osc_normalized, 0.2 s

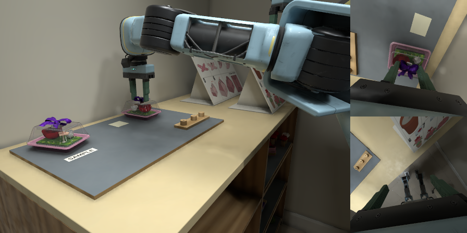R 400 -8 298, 0 0 -100, 0 -100 0, 110. L 638 435 84, 1 -2 -100, 84 55 0, 47. Base. Camera -196 683 259, 87 -41 -28, -43 -90 -1

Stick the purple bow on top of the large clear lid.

[0.000, 0.000, 0.000, 0.000, 0.000, 0.000, -1.00, -0.002, 0.000, 0.017, 0.011, 0.008, -0.014, 0.17, 0.000, 0.000, 0.000]
